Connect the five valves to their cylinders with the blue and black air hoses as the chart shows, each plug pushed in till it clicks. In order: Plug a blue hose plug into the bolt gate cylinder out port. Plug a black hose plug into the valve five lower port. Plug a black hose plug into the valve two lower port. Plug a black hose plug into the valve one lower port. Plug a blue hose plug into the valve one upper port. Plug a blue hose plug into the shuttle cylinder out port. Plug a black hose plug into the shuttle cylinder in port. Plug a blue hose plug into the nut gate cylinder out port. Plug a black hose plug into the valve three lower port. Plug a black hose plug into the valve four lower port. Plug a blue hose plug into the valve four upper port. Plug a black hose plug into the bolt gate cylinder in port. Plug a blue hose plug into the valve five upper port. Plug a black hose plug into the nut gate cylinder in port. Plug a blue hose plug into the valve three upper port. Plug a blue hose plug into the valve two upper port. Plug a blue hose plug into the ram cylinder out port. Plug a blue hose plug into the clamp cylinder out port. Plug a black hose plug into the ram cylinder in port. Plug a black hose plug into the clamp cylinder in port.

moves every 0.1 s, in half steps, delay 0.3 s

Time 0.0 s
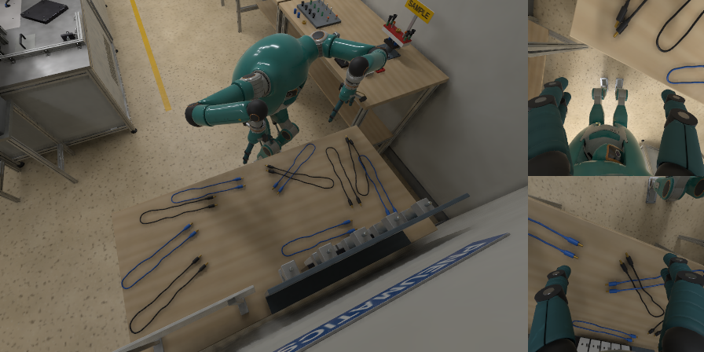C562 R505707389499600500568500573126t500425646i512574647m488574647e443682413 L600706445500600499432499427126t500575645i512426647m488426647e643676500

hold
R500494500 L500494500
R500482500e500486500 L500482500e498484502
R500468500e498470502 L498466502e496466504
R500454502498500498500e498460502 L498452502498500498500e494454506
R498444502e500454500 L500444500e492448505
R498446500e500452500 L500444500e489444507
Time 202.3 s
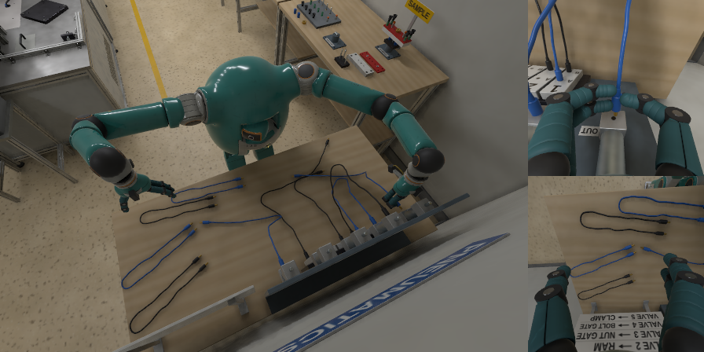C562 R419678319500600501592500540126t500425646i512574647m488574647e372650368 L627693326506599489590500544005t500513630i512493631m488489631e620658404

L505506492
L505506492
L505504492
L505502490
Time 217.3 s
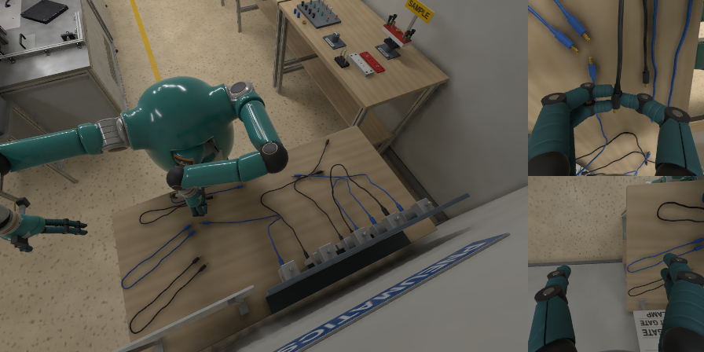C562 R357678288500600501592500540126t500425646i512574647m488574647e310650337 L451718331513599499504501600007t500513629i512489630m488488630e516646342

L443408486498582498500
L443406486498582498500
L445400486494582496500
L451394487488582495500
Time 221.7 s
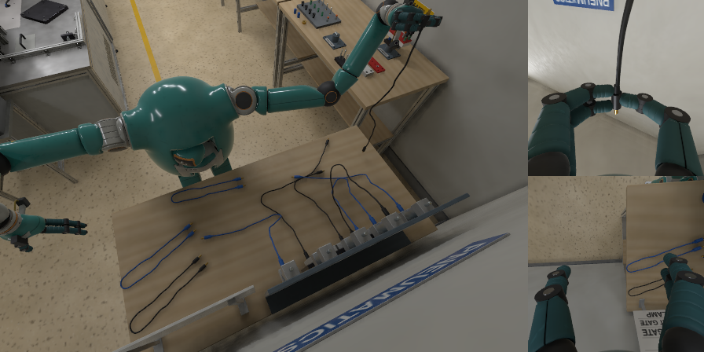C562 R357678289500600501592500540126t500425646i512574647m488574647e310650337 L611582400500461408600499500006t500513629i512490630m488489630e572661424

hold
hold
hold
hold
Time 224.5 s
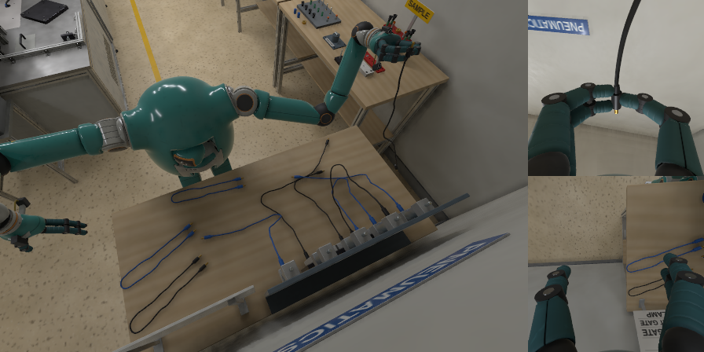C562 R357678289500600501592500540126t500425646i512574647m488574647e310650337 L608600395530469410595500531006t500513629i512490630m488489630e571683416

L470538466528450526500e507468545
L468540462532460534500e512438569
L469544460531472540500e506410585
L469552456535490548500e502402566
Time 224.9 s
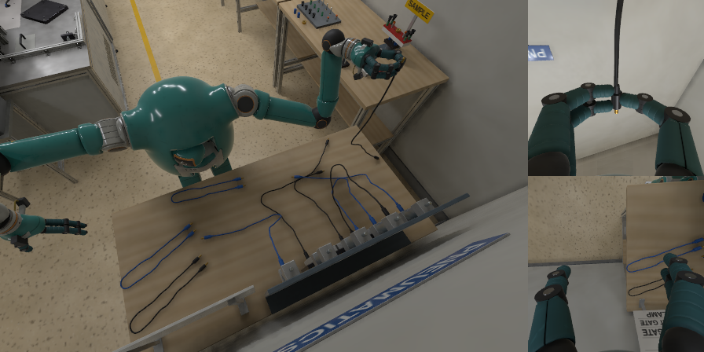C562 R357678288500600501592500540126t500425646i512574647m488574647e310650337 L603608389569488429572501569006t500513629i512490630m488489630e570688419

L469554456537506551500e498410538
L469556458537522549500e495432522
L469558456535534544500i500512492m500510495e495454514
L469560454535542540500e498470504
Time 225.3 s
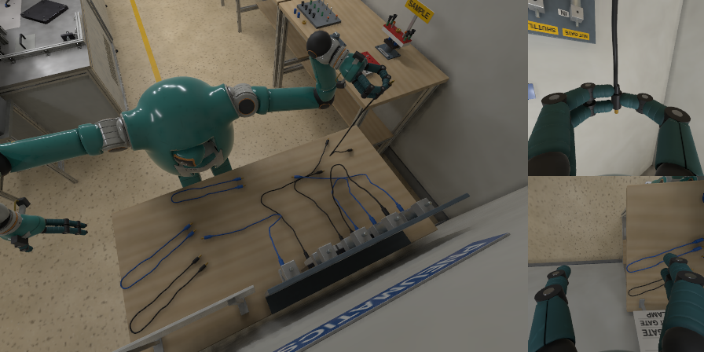C562 R357678289500600501592500540126t500425646i512574647m488574647e310650337 L596620379579531447556500583006t500513629i512490630m488489630e571667436

L467570448538544537500
L466578440536538530500
L464590434536530526500
L468592434533518522500
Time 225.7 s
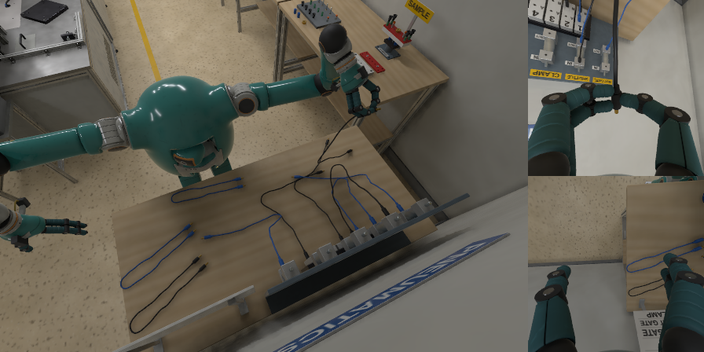C562 R357678289500600501592500540126t500425646i512574647m488574647e310650337 L588634369550567444575499566006t500513629i512490630m488489630e570659437

L472588436527510518500
L479576449517504511500
L488560463510502507500e488460503
L492550469504500504500e496484496
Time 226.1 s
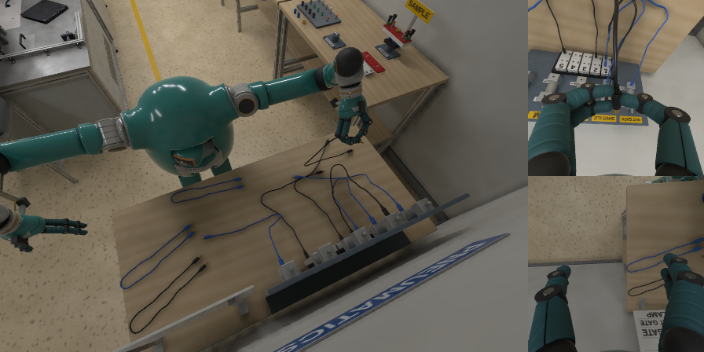C562 R357678288500600501592500540126t500425646i512574647m488574647e310650337 L581651357528585455586499552006t500513629i512490630m488489630e569653437

L492548469504500504500e512518475
L490552463e521542459
L489578449502502502500e521554451
Re500504498 L486600439502500502500e519564447
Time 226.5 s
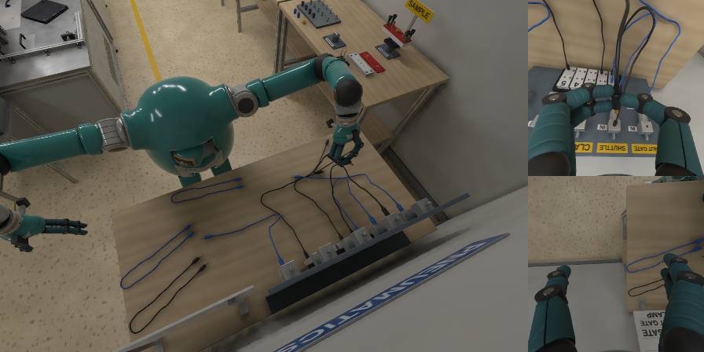C562 R357678289500600501592500540126t500425646i512574647m488574647e310650337 L578665349521591464586500551006t500513629i512490630m488489630e566643438

L484610435
L484606435
L484612435502502500500
L484608435506502502500
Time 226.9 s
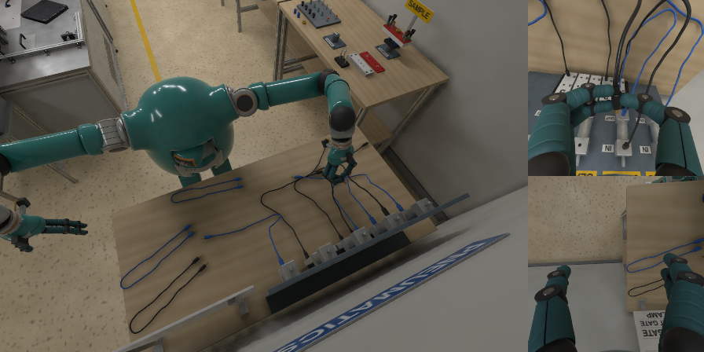C562 R357678289500600501592500540126t500425646i512574647m488574647e310651337 L576682339519592466587500550006t500513629i512490630m488489630e571655428

L486604435512504507500
L490600435519504511500
L494588437523506512500
L496574444519506509500
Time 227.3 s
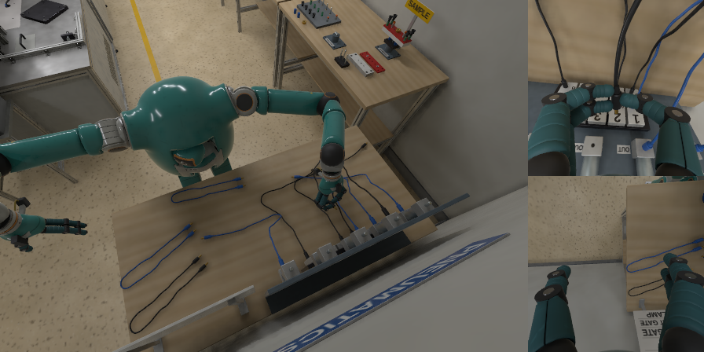C562 R357678289500600501592500540126t500425646i512574647m488574647e310651337 L572708323517594469587500549006t500513629i512490630m488489630e572674410

L501558448512504505500
L507544454
L511528461
L510516471
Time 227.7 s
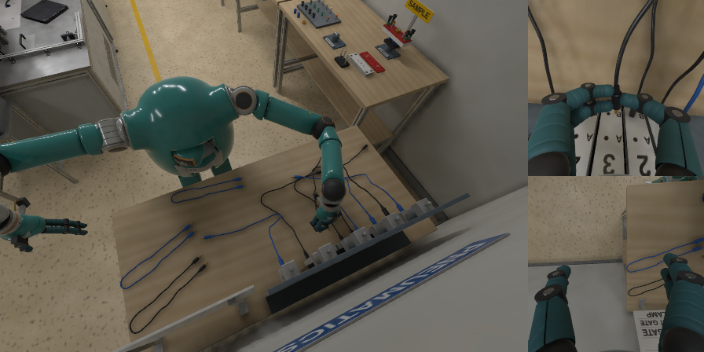C562 R357678288500600501592500540126t500425646i512574647m488574647e310651337 L570726310508598483589500546006t500513629i512490630m488489630e566683392

L507506484
hold
hold
hold
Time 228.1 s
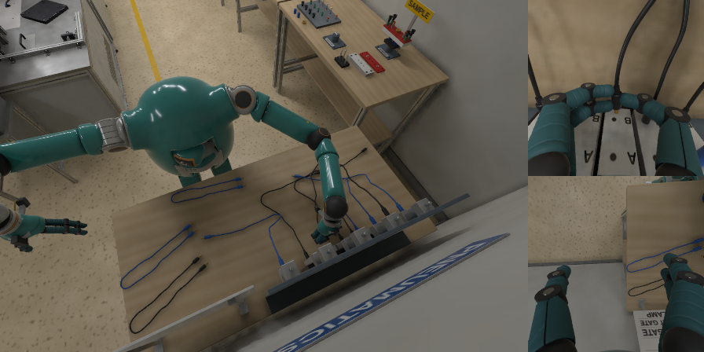C562 R357678288500600501592500540126t500425646i512574647m488574647e310651337 L572731302508598484589500545006t500513629i512490630m488489630e563684386

hold
hold
hold
hold
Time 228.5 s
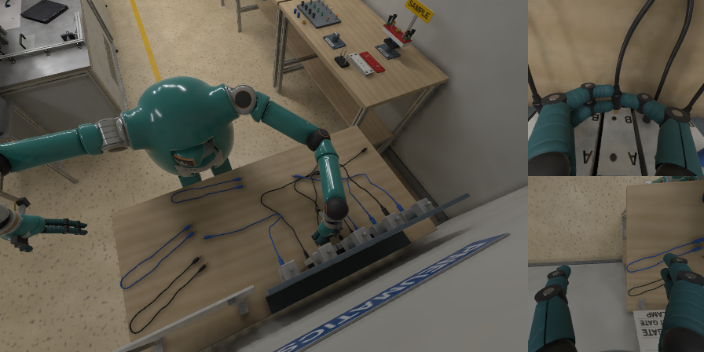C562 R357678289500600501592500540126t500425646i512574647m488574647e310651337 L572731302509598484589500545006t500513629i512490630m488489630e563684386

L500496496500506500500
L502494494500512500500
L503494492500514500500
L505496492500510500500
L505500492500506500500
L505504492
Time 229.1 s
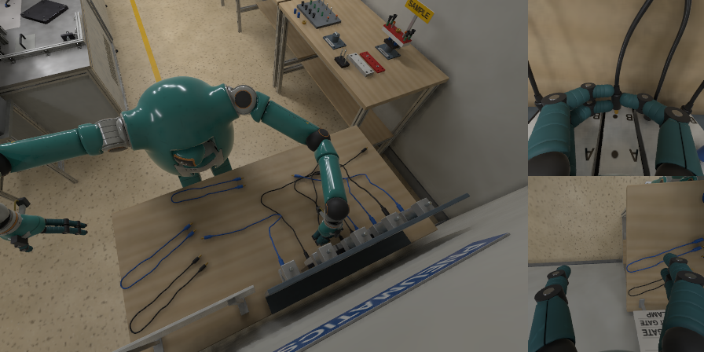C562 R357678288500600501592500540126t500425646i512574647m488574647e310651337 L573731302508598484591500542006t500513629i512490630m488489630e563684385

L505504492
L503502492
L503500490
L505498490
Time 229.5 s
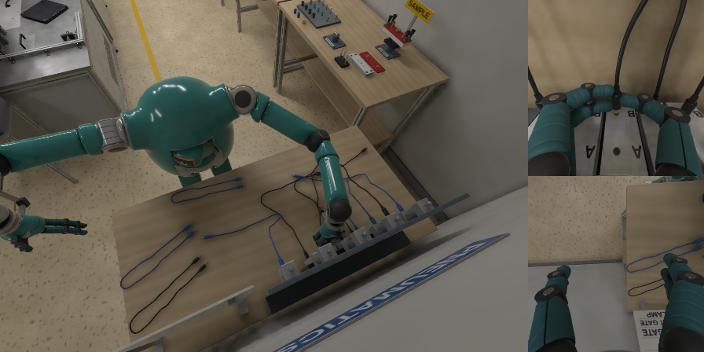C562 R357678288500600501592500540126t500425646i512574647m488574647e310651337 L574731300507598483593500537006t500513629i512490630m488489630e563684384

L505496490
L505496488
L507496486
L507496486
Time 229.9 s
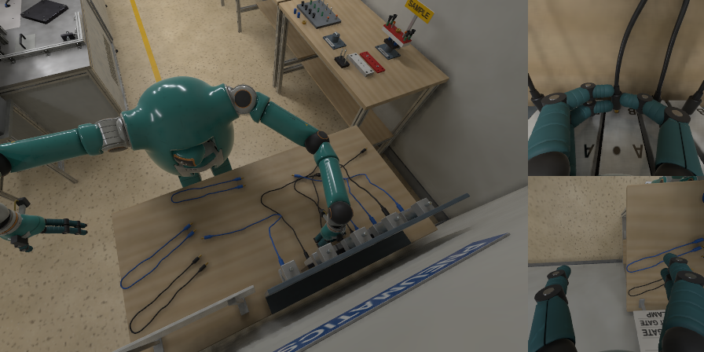C562 R357678289500600501592500540126t500425646i512574647m488574647e310651337 L574731298507598484593500537006t500513629i512490630m488489630e562683382

L507498484
L507498482
L509498481
L509498481
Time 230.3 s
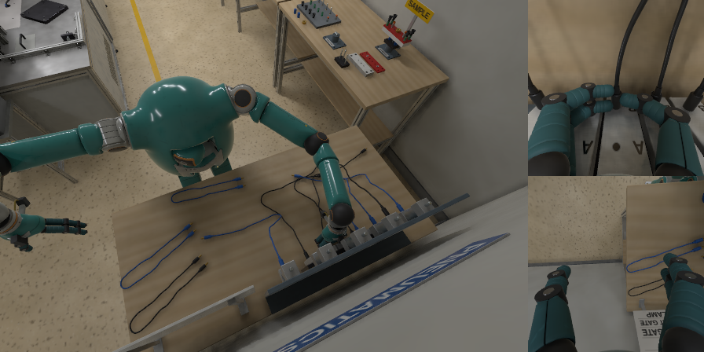C562 R357678289500600500592500540126t500425646i512574647m488574647e310651337 L575731297507598484593500537006t500513629i512490630m488489631e561683380

L500502498500500500500t500487491i500511494m500511494
L500500498498500500500
hold
hold
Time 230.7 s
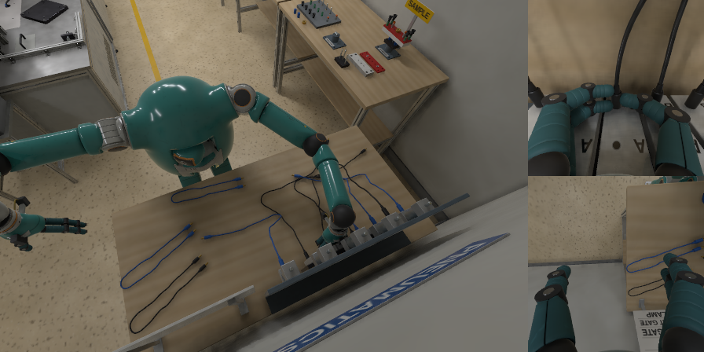C562 R356678289500600500592500540126t500425646i512574647m488574647e310651337 L575731296507599484593500537006t500513629i512490630m488489630e560683378

hold
hold
L500498500
L498498504
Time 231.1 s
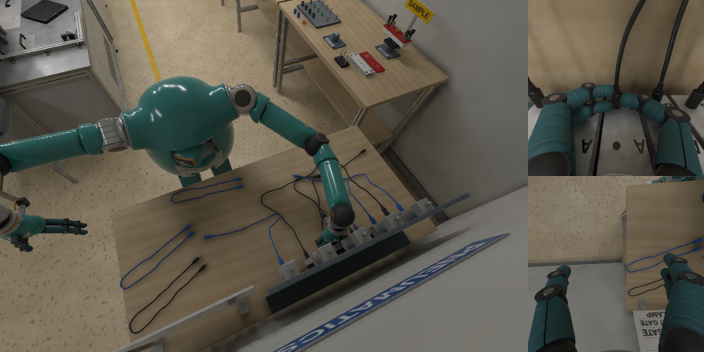C562 R357678289500600501592500540126t500425646i512574647m488574647e310651337 L575731296507598483593500536006t500513629i512490630m488489630e561683379

hold
hold
hold
Lt500493496i500506497m500506497
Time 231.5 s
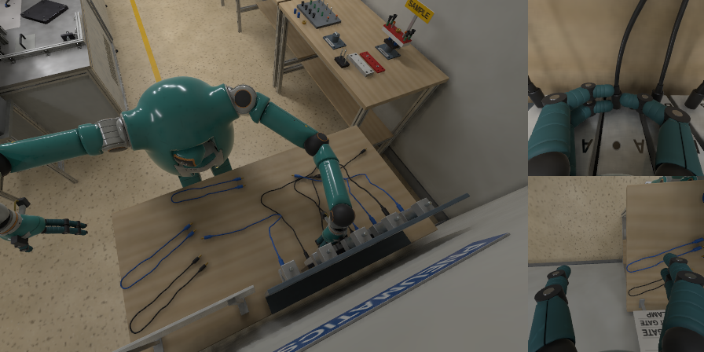C562 R357678288500600501592500540126t500425646i512574647m488574647e310651337 L575731296507598483593500536006t500513629i512490630m488489630e561683380

L498498500t500500499i500501500m500501500
Lt500502500i500499500m500499500
L498494502t500503500i500497500m500497500
L497476508t500503500i500496500m500495500
L491456513500498500500t500507500i500491500m500492500
L475436512500492500500i500492500m500492500
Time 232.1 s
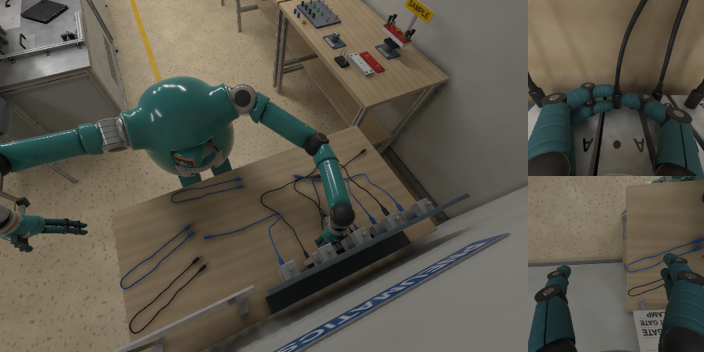C562 R357678289500600501592500540126t500425646i512574647m488574647e310651337 L575730296507598483593500536010t500515630i512489631m488488631e561683380

L455424507500482500500
L436412498500474500500
L424408493502466502500m500499500
L417404489502462502500e485436461
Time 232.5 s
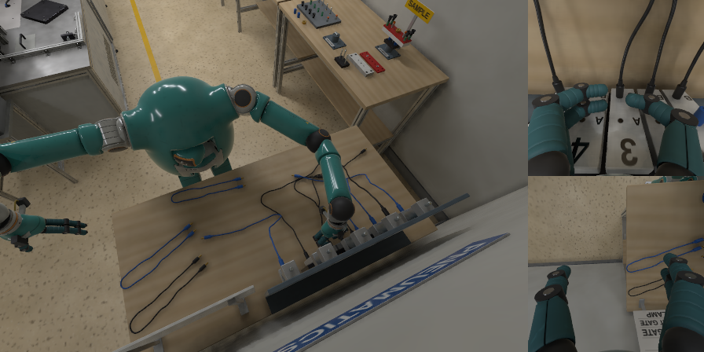C562 R357678289500600501592500540126t500425646i512574647m488574647e310651337 L571720299507598483591500540023t500521630i512481631m488481631e562680381

L415406488502458502500e484410465
L410412490500454502500e476402462
L401424487502452502500e466406464
L391444487502450502500e455412457
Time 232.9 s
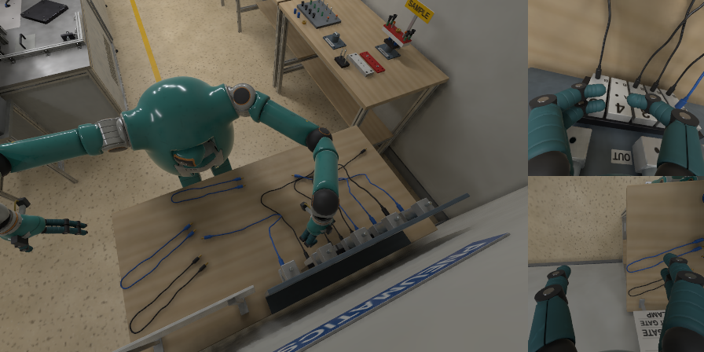C562 R357678288500600501592500540126t500425646i512574647m488574647e310651337 L553697297512598487576500565026t500523630i512479631m488479631e560665374

L383466484502448502500e447420456
L377482484500446502500e439440452
L375496484500446502500e433458450
L373502484500446504500e427472447
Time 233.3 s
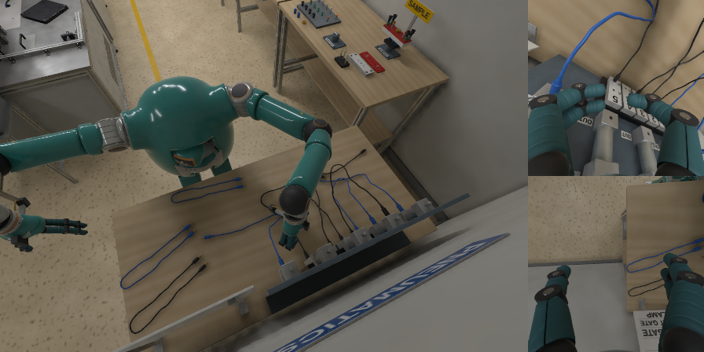C562 R357678288500600501592500540126t500425646i512574647m488574647e310651337 L533685295515599492551500586026t500523630i512479631m488479631e553651367

L377510484500446504500e421486445
L377520484500446502500e419500447
L383536484500446502500e417512448
L391558485500448502500e423526455
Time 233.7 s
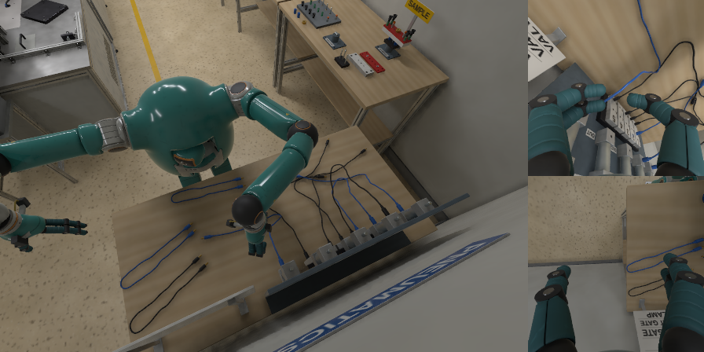C562 R357678289500600501592500540126t500425646i512574647m488574647e310651337 L506685291516599498514500599026t500523630i512479631m488479631e539640356

L399568485498448502500
L403582488498450502500
L405582488498454502500
L409582488500458502500
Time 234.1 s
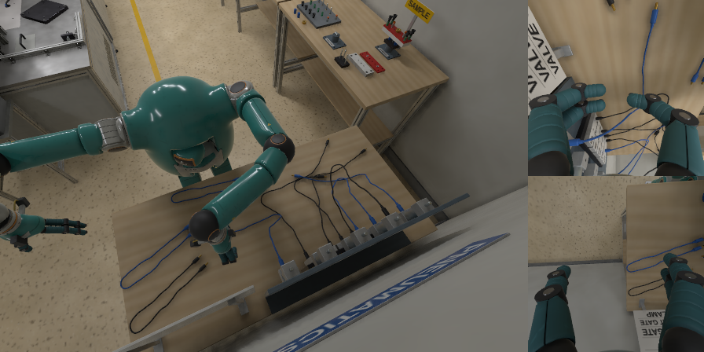C562 R357678288500600501592500540126t500425646i512574647m488574647e310650337 L481694288515599504475500597026t500523630i512479631m488479631e521642345

L413580488500462502500
L420574491498466500500
L432568492498472500500
L448562493498480502500
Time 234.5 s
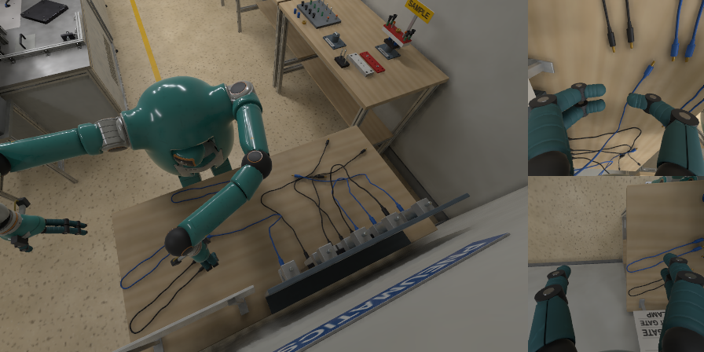C562 R357678288500600501592500540126t500425646i512574647m488574647e310650337 L459714285511599509441499581026t500523630i512479631m488479631e500655337

L462556496498486502500
L480546497
L492538497
L498522500
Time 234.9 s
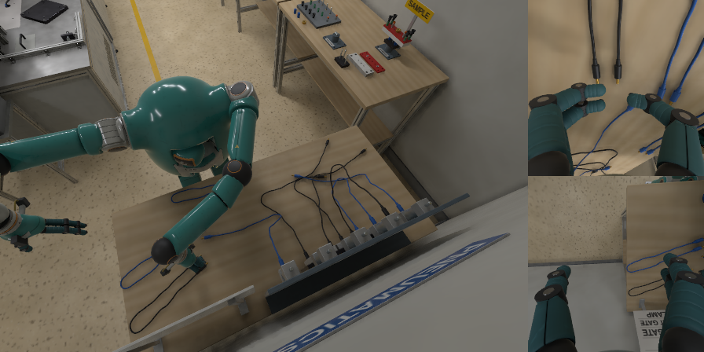C562 R357678288500600501592500540126t500425646i512574647m488574647e310650337 L447727284510599510429500570026t500523630i512479631m488479631e488664336

hold
hold
hold
hold
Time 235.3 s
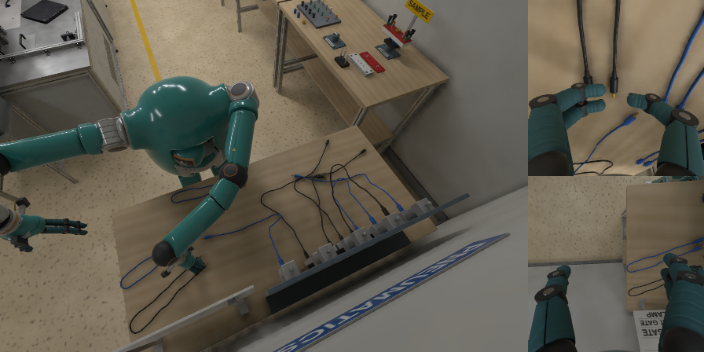C562 R357678288500600501592500540126t500425646i512574647m488574647e310650337 L446733284509599510428500569026t500523630i512479631m488479631e486667336

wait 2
L500502498
L498506496
L496510496
L496510496
L496510496500498500500
L496510496
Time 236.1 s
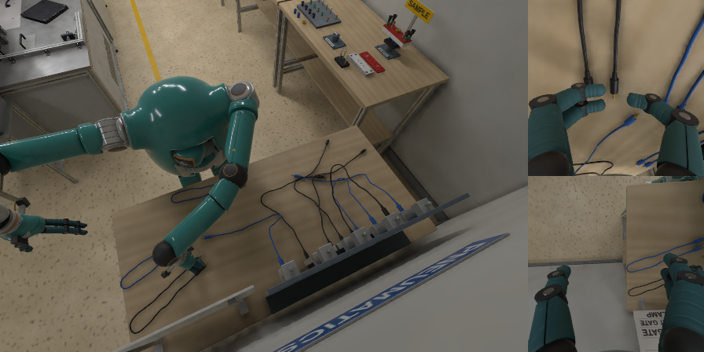C562 R357678289500600501592500540126t500425646i512574647m488574647e310650337 L445733283509599510428500570026t500523630i512479631m488479631e486667337

L496510496
L498508496
L500508498
L500508500
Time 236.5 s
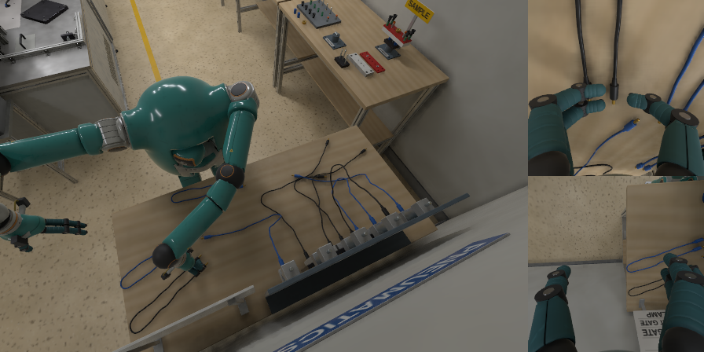C562 R357678288500600501592500540126t500425646i512574647m488574647e310650337 L445735282509599510428500569026t500523630i512479631m488479631e483669337

L500508500
L500508500
L498508502
L496504504
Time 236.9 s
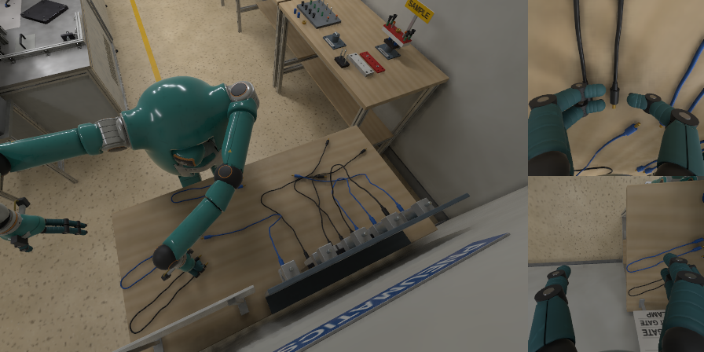C562 R357678288500600501592500540126t500425646i512574647m488574647e310650337 L445737282509599510428500569026t500523630i512479631m488479631e482670337

L494502506
L494500506
L494500506
L493500508
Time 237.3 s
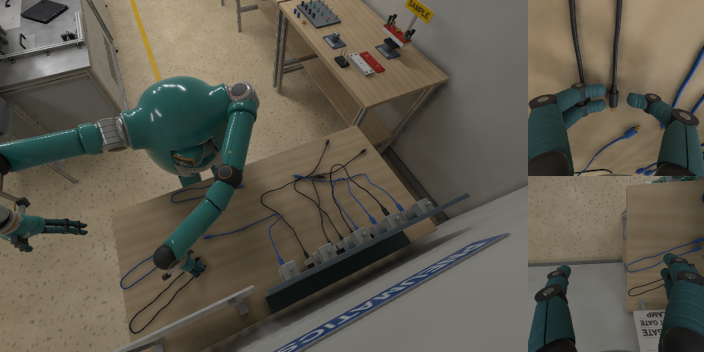C562 R357678288500600501592500540126t500425646i512574647m488574647e310650337 L444738282509599510428500569026t500523630i512479631m488479631e482671337

L493502508
L494502506
L494500506
L496504504
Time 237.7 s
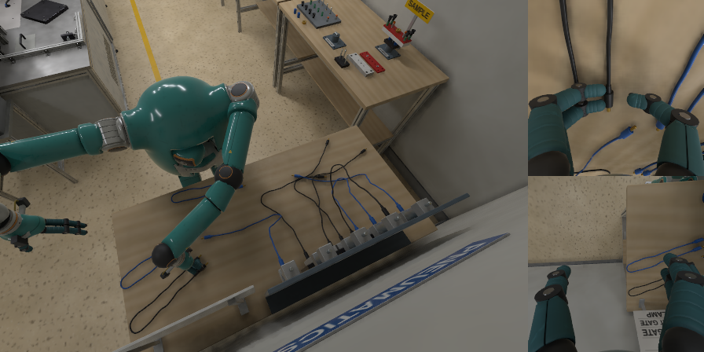C562 R357678288500600501592500540126t500425646i512574647m488574647e310650337 L443738284509599510428500569026t500523630i512479631m488479631e482671337

L500508500
L502510500
L500510500
L500510500
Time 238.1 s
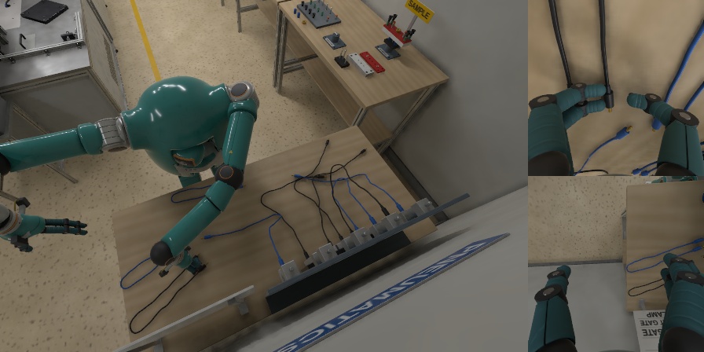C562 R357678288500600501592500540126t500425646i512574647m488574647e310650337 L441739285509599510428500569026t500523630i512479631m488479631e482671337

L500500500
Li500499501
Li500499501
hold
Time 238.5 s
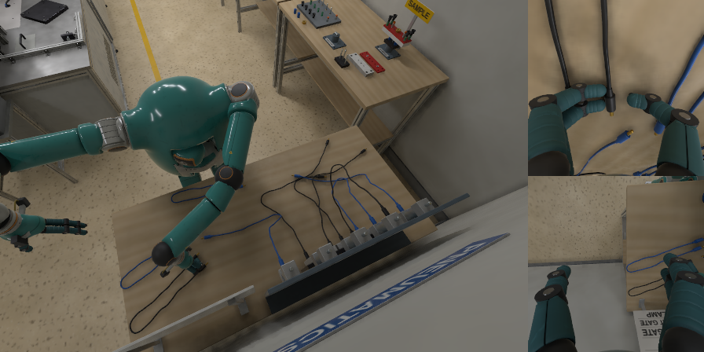C562 R357678289500600501592500540126t500425646i512574647m488574647e310650337 L442741285509599510427500569026t500523630i512480629m488479631e482672337

Li500499501
hold
Lt500498500i500501501m500502500
Lt500495500i500505500m500505500
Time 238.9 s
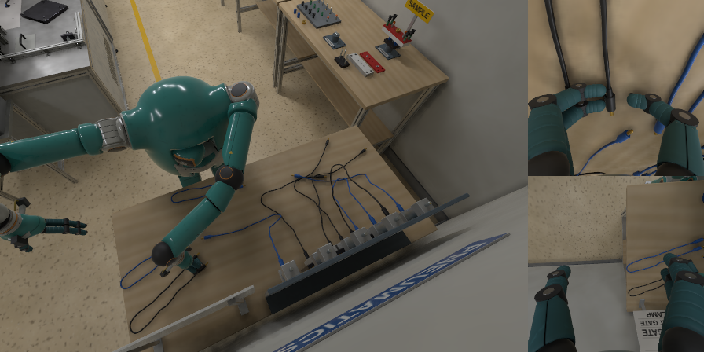C562 R357678289500600501592500540126t500425646i512574647m488574647e310650337 L442740285509599510428500569026t500523630i512480630m488479631e482672337

Lt500495500m500505500
Lt500496500i500505500m500505500
Lt500497500i500505500m500505500
Lt500497500i500505500m500505500
